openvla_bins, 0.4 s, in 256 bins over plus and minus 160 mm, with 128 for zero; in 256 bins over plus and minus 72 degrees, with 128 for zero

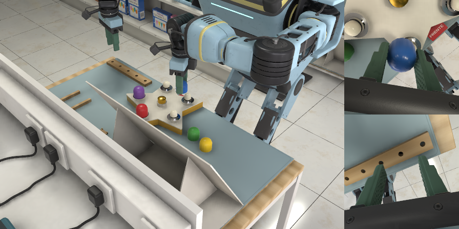R -225 -267 1441, 1 79 62, -52 -52 67, 47. L 31 -92 1229, 1 78 62, 30 -60 74, 37. Base. Camera 809, -1 -78 -62

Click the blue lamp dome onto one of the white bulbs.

128 128 128 128 128 128 109 92 91 174 128 140 137 55 128 128 128
